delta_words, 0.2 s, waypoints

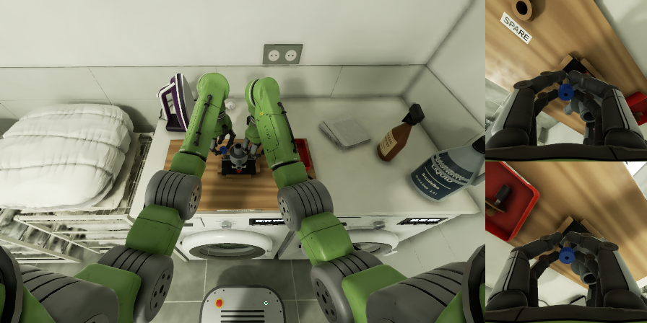R 54 610 480, 0 100 0, -74 0 -68, 4, tips 18 -12 143, 18 8 143, -18 20 146, -18 -19 146. L -83 609 502, 0 100 0, 74 0 68, 3, tips 18 11 144, 18 -8 142, -18 -19 146, -18 19 146. Base. Head 0 54. Camera 739, 0 81 58, 100 0 0

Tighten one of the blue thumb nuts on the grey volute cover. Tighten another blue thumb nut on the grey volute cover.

R right 1 away 2 ccw 5 open 18t500491503i500512504m500500500r500499500 L left 1 near 1 ccw 5 open 18t500510503i500488504m500499500r500501500 B500500500
